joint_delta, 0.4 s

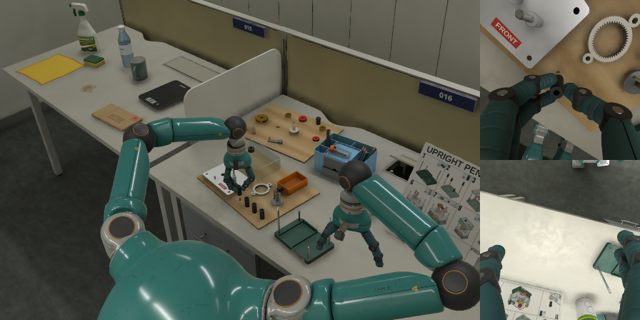R joints 134 100 -65 132 125 -103 -23, 343 -265 225, 0 0 -100, 0 100 0, 126, tips 0 -75 146, 12 74 147, -12 74 147. L joints 132 63 -102 81 -70 78 -26, 607 210 68, -1 0 -100, 38 -93 0, 6, tips 0 11 145, 12 -12 147, -12 -11 146. Torso joints 319. Base. Camera -552 -549 1196, 68 44 -59, 50 -86 -7

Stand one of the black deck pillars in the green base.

R498501499501499502499500 L551451499485530533562494t500494498i500505499m500504499 T501
